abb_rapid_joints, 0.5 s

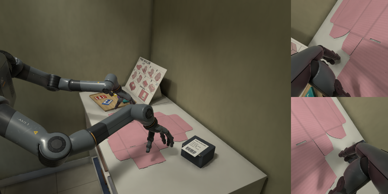R joints 42 40 -35 76 40 -65 12, 712 -284 72, -5 -18 -98, 96 25 -10, 96, tips 17 -13 122, 29 106 123, 6 107 125, -18 107 121. L joints 43 30 -39 74 30 -67 22, 707 187 45, -6 18 -98, -97 23 10, 96, tips 17 13 122, 29 -106 123, 6 -107 125, -18 -107 121. Torso joints 632. Base. Camera 327 -946 681, 39 82 -42, 91 -41 3
T_ROB_R: MoveAbsJ [42.1,40.2,-34.7,75.5,39.6,-65.3,11.7], vmax, fine, tool0;
T_ROB_R: g_MoveTo 96.0;
T_ROB_R: Set_thumb [16.9,-12.8,121.9];
T_ROB_R: Set_index [29.1,106.0,123.5];
T_ROB_R: Set_middle [5.6,107.1,124.6];
T_ROB_R: Set_ring [-18.0,106.9,121.0];
T_ROB_L: MoveAbsJ [43.3,29.9,-39.1,74.2,29.5,-67.2,21.7], vmax, fine, tool0;
T_ROB_L: g_MoveTo 96.0;
T_ROB_L: Set_thumb [16.9,12.7,121.9];
T_ROB_L: Set_index [29.1,-106.0,123.5];
T_ROB_L: Set_middle [5.6,-106.9,124.6];
T_ROB_L: Set_ring [-18.0,-107.0,121.0];
Set_torso [631.7];
Set_base [0.0,0.0,0.0];

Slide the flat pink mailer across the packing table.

T_ROB_R: MoveAbsJ [40.2,37.3,-36.7,70.2,37.5,-59.0,10.8], vmax, fine, tool0;
T_ROB_R: Set_thumb [16.8,-12.7,121.9];
T_ROB_R: Set_index [29.1,105.9,123.5];
T_ROB_R: Set_middle [5.6,107.0,124.6];
T_ROB_R: Set_ring [-18.0,106.8,121.1];
T_ROB_L: MoveAbsJ [42.0,28.5,-40.1,70.8,28.7,-62.9,21.2], vmax, fine, tool0;
T_ROB_L: Set_thumb [16.9,12.6,122.0];
